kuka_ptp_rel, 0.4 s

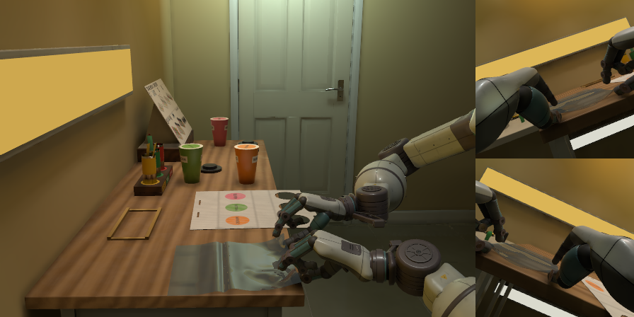R joints 66 57 -64 130 -30 -57 94, 698 -132 884, 72 21 -66, 67 1 74, 6, tips 21 39 153, 23 78 155, 8 53 90. L joints 53 40 -50 128 -29 -52 79, 695 37 878, 70 -30 -64, -68 0 -74, 5, tips 21 -41 153, 23 -79 156, 9 -54 93. Torso joints 388. Base. Camera 802 932 1359, 1 -97 -25, -100 -1 -1

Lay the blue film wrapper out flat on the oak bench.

R: GRIP(8.6)
R: SET_thumb({thumb_x 0.2, thumb_y 1.1, thumb_z -0.2})
R: SET_index({index_x 0.6, index_y -1.2, index_z 0.6})
R: SET_middle({middle_x 0.0, middle_y 0.1, middle_z -0.5})
L: GRIP(12.2)
L: SET_thumb({thumb_x 0.3, thumb_y 4.5, thumb_z 0.7})
L: SET_index({index_x 0.1, index_y 5.0, index_z -0.7})
